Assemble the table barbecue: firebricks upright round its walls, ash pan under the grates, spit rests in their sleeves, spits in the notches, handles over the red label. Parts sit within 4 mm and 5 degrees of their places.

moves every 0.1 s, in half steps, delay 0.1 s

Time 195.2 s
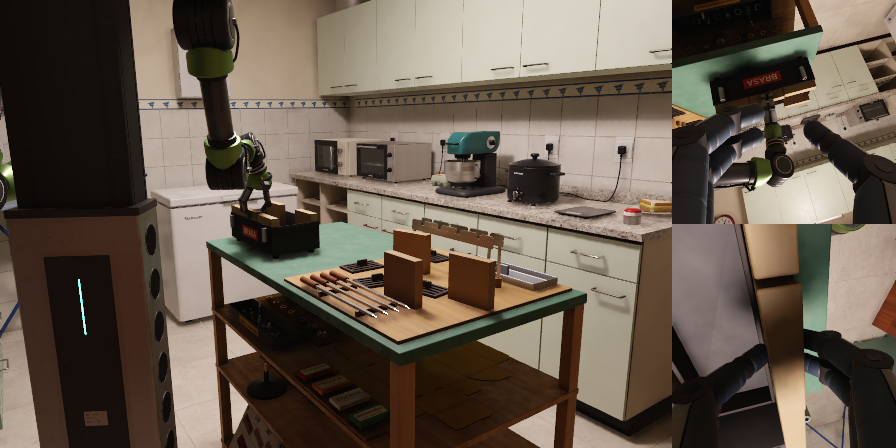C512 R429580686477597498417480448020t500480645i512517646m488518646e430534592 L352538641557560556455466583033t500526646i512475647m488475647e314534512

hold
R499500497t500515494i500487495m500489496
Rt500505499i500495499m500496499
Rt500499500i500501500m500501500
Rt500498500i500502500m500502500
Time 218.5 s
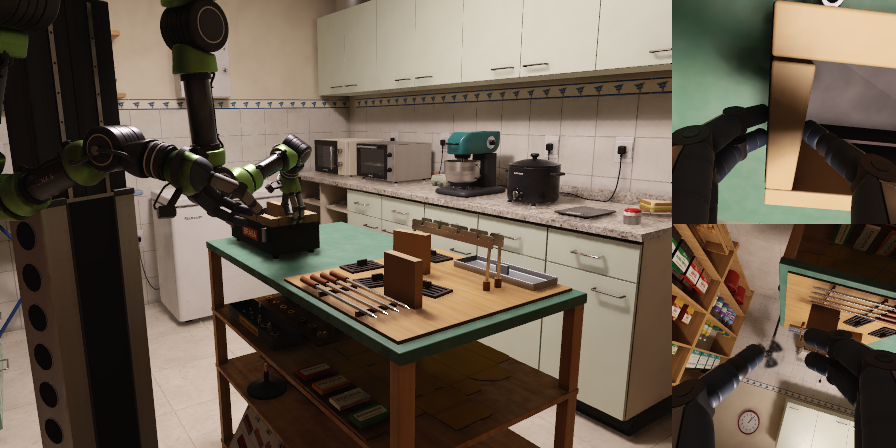C512 R466538464575560529443534575034t500474646i512525647m488525647e334534484 L466580661508600503446502584025t500522645i512480646m488480646e422541575

Li500497500m500497500
Lt500501500i500498500
Lt500501500
L498496499t500501500i500499500m500499500
L498484499
L499464497t500501500
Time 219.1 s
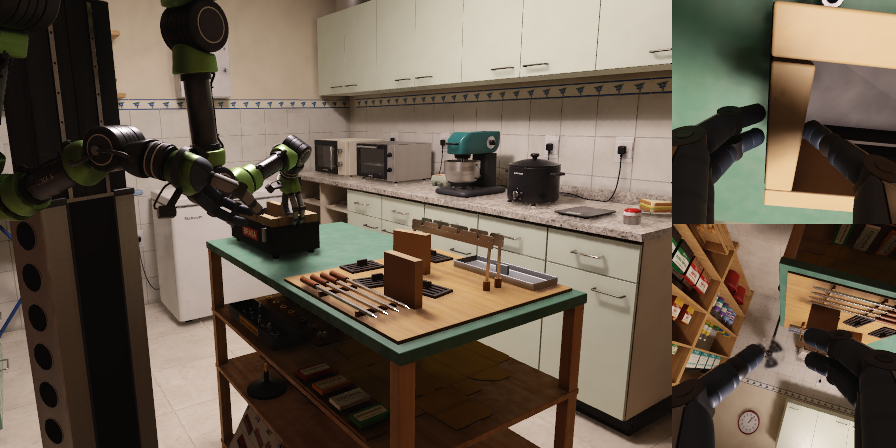C512 R466538464575560529443534575034t500474646i512525647m488525647e334534484 L466580661508600503446502584032t500525645i512476646m488476646e422541575

L501430494500502500500
L507404486500506500500
L528412456500516500500
L547436423500528500500
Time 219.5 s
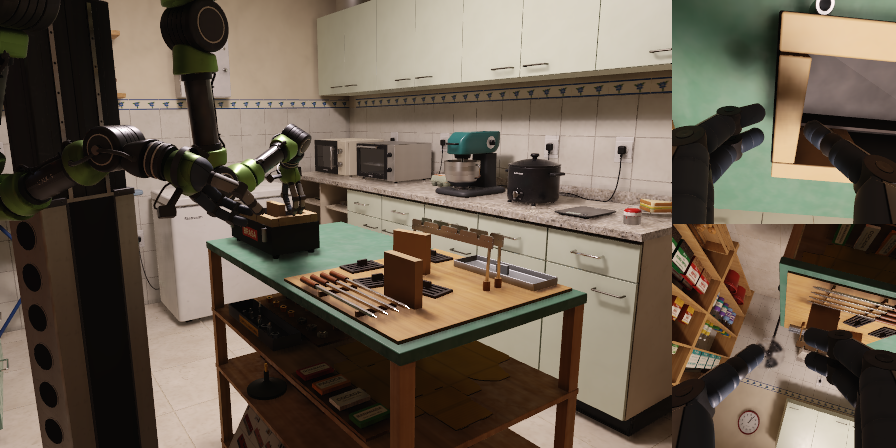C512 R466538464575560529444534575034t500474646i512525647m488525647e334534484 L467570660508600503448502585033t500525645i512476646m488476646e423541577

L563466395500540500500
L574484380500546500500
L576494375500548500500
L577498373501548498500
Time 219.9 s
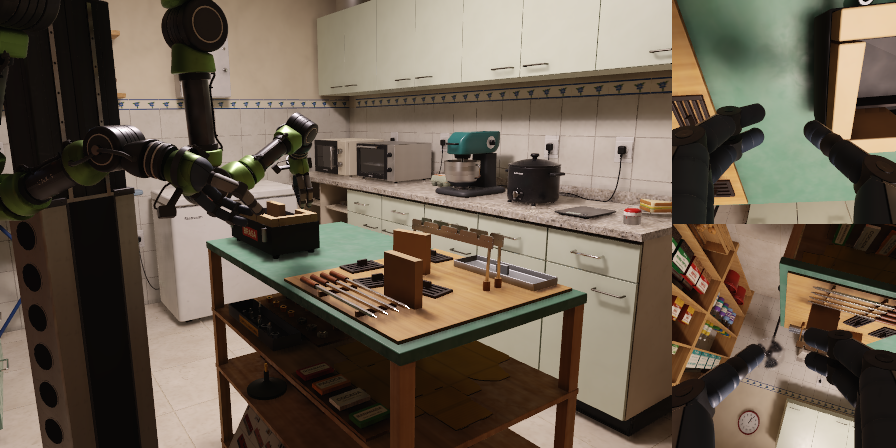C512 R466538464575560529444534575034t500474646i512525647m488525647e334534484 L477564644508600502466501594033t500526645i512476646m488476646e421541573

L577500373499548497500
L577500373499548497500
L578500376498548499500
L579500374498548499500
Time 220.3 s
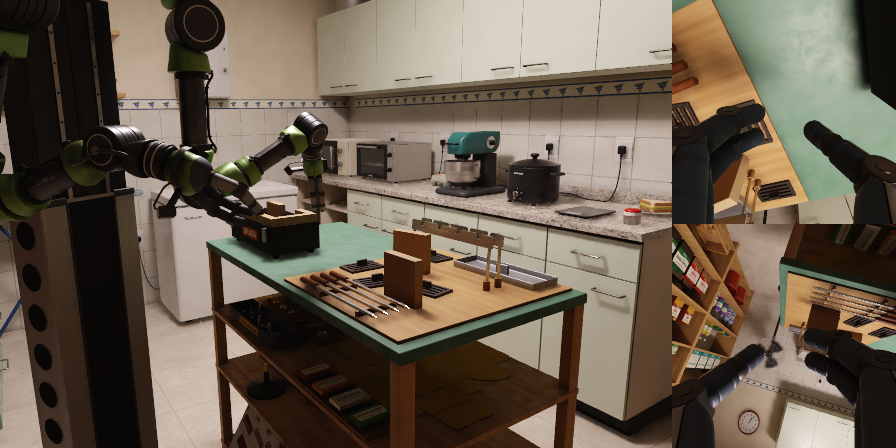C512 R466538464575560529444534575034t500474646i512525647m488525647e334534484 L489564624508600501491500600033t500526645i512476646m488476646e415541570

L579500374498548499500
L579500374499548497500
L579500374499548497500
L579500374497548496500
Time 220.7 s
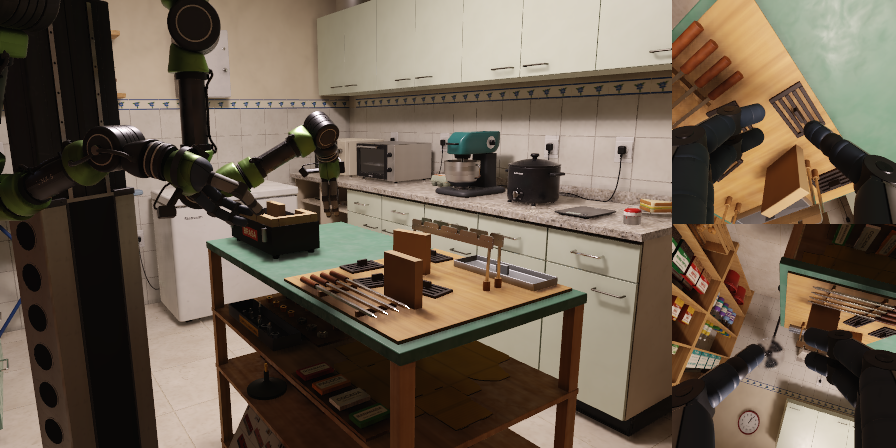C512 R466538464575560529444534575034t500474646i512525647m488525647e334534484 L501564605508600499517500599033t500526645i512476646m488476646e415541571

L579500374496548498500
L579500374496548498500
L580500373498548499500
L582500373499550497500
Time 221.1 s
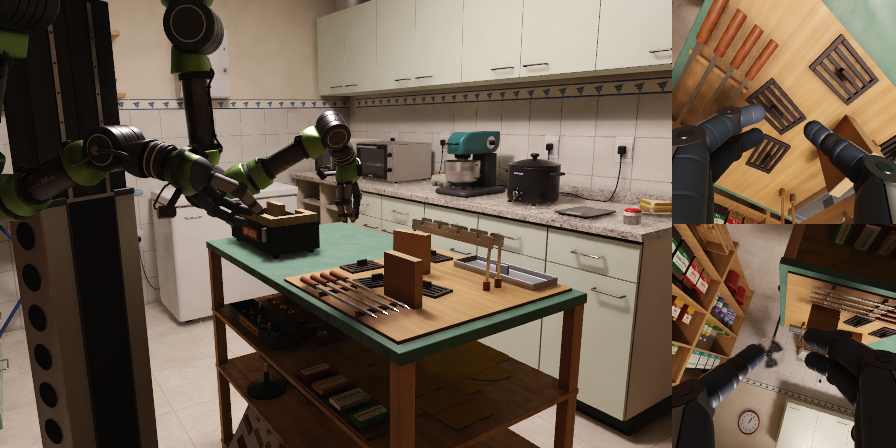C512 R466538464575560529444534575034t500474646i512525647m488525647e334534484 L513564585508600496541500591033t500526645i512476646m488476646e421541572

L582498373499550497500
L579498374499548497500
L579498374498548499500
L579500374496548498500
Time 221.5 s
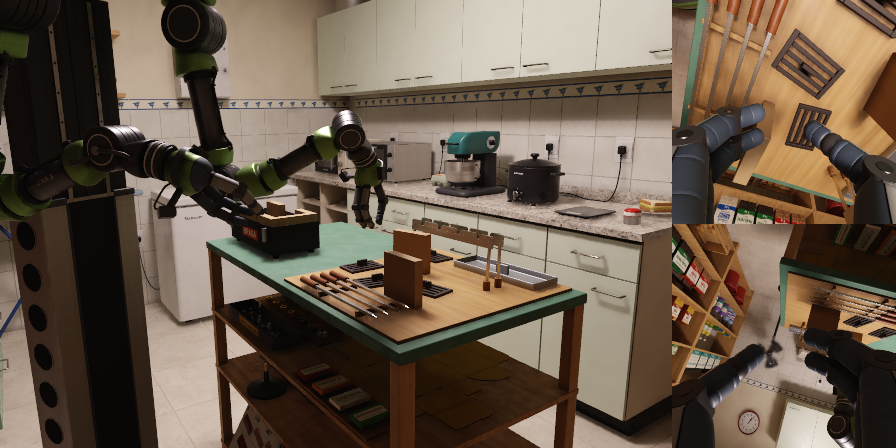C512 R466538464575560529444534575034t500474646i512525647m488525647e334534484 L526564565507600495564500577033t500526645i512476646m488476646e431541571

L579498374496548498500
L575498381496546498500
L554498413499534497500
L530498450
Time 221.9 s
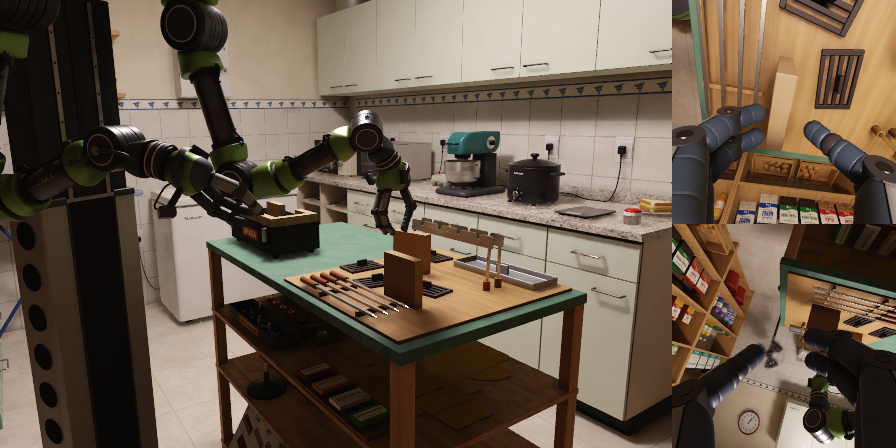C512 R466538464575560529444534575034t500474646i512525647m488525647e334534484 L538564546505600492581500558033t500526645i512476646m488476646e442538566

hold
L500498496498502499500
hold
hold
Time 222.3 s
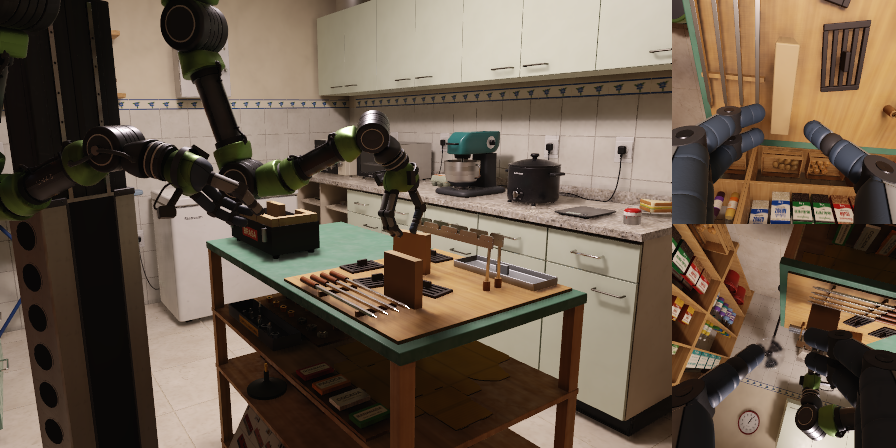C512 R466538464575560529443534575034t500474646i512525647m488525647e334533484 L541564542506599492584500554033t500526645i512476646m488476646e446537564

L497538501
L493576501
L492594503
L492586503
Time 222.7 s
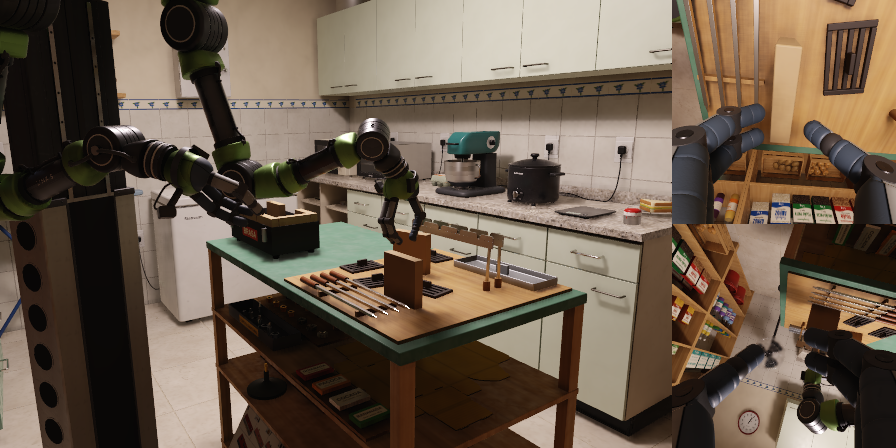C512 R466539464575560529443534575034t500474646i512525647m488525647e334534484 L540571542505599491584500554033t500526645i512476646m488476646e444538564

L494566503
L495552502
L497532501
hold
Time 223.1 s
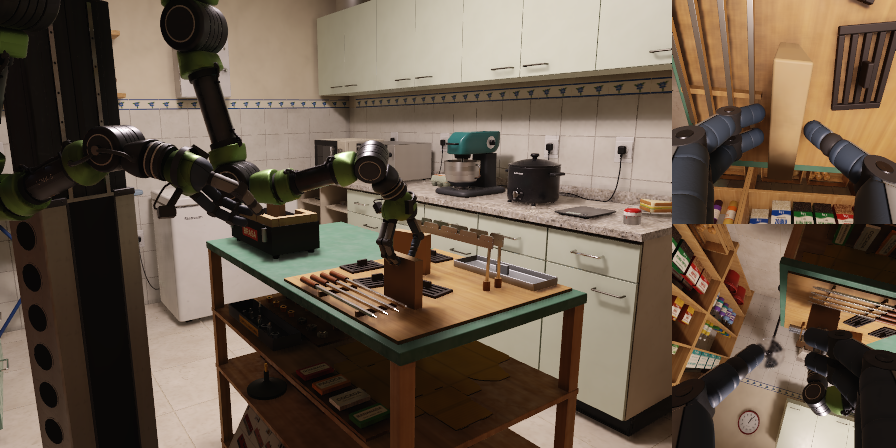C512 R466538464575560529443534575034t500474646i512525647m488525647e334533484 L540581542505599491584500554033t500526645i512476646m488476646e441539565

hold
hold
hold
Lt500497500i500504500m500504500
Lt500491500
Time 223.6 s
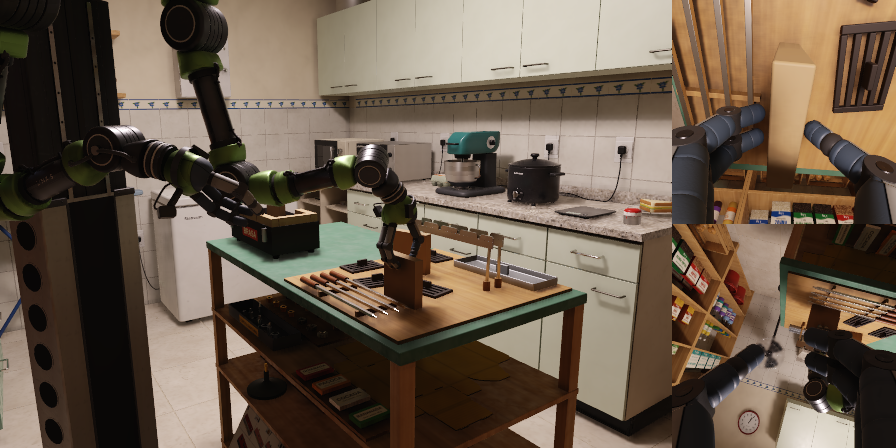C512 R466538464575560529443534575034t500474646i512525647m488525647e334534484 L540583542506599491584500554033t500525645i512476646m488476646e441539565

Lt500494500i500504500m500504500
Lt500496500i500504500m500504500
Lt500502500i500504500m500504500
Li500505500m500505500
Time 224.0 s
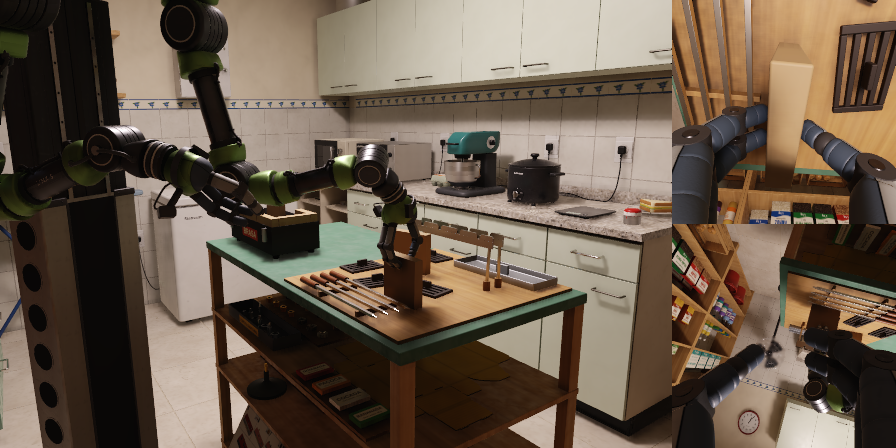C512 R466538464575560529443534575034t500474646i512525647m488525647e334533484 L540583542506599491584500554023t500520645i512480647m488480646e441539565

Lt500493498i500503499m500503499
Lt500482493i500510496m500510496
Lt500473488i500517493m500516493
Li500518492m500518492
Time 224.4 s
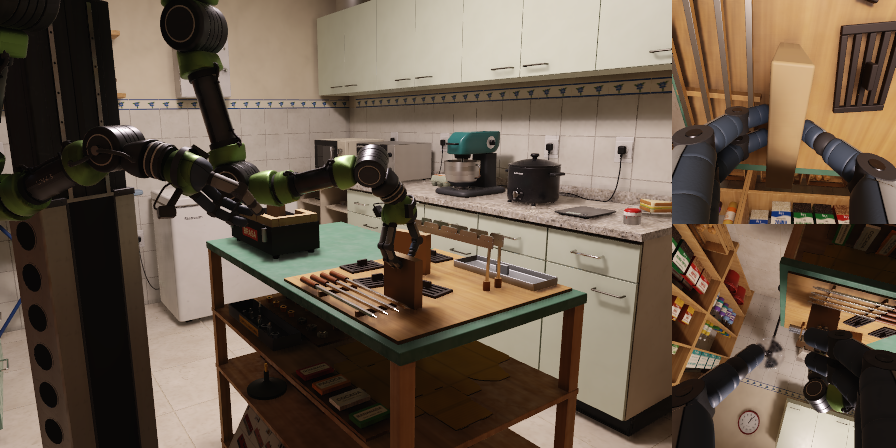C512 R466538464575560529443534575034t500474646i512525647m488525647e334534484 L540583542506599491584500554020t500519645i512482646m488482646e441539565

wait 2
L497494501m500518493
L497484501
L497466501
L499430502
L500398500
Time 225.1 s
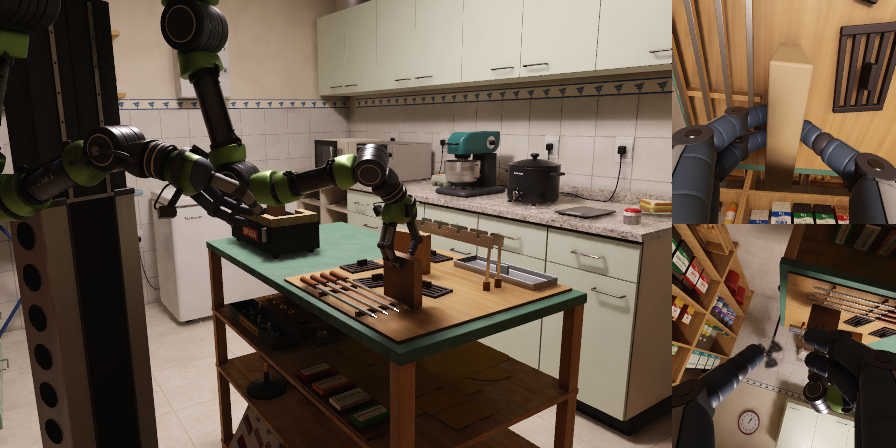C512 R466538464575560529443534575034t500474646i512525647m488525647e334534484 L540582542505599491584500554019t500518644i512482646m488482646e441539565

L498370499
L498362499
L496360500
L495366506
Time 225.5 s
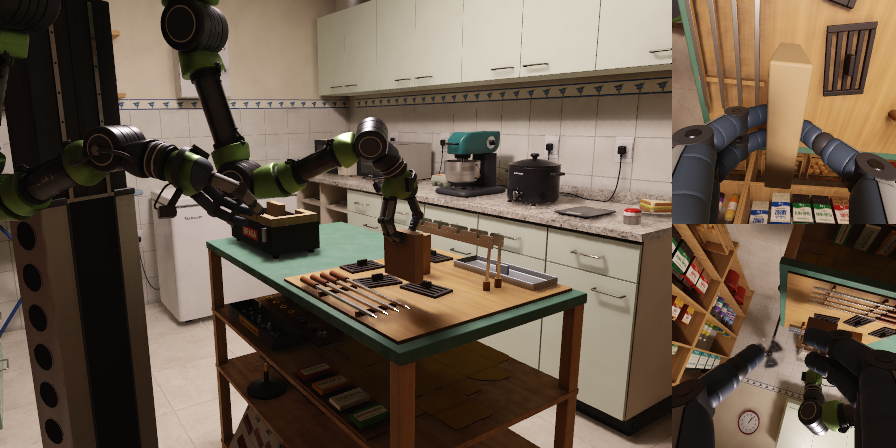C512 R466538464575560529443534575034t500474646i512525647m488525647e334533484 L540565542506599491584500554019t500518644i512482646m488482646e444538564

L489388535501500503500
L483416568503500504500
L476448602505500507500
L470472622507500508500
